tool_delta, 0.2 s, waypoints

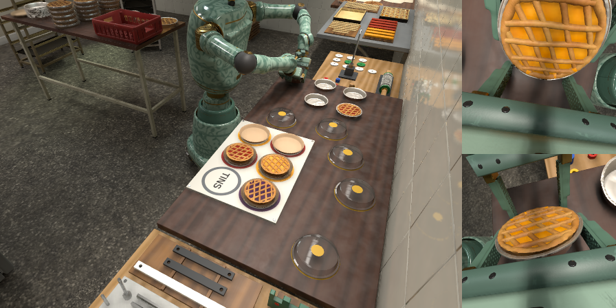R 342 750 1482, 32 70 64, 90 -1 -44, 106. L 363 774 1524, -22 87 -44, -90 0 44, 80. Base. Camera 790, 0 66 75, 100 0 0

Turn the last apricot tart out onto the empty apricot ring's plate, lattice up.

R500499501499500499494 L497500493500500500499 B500500500
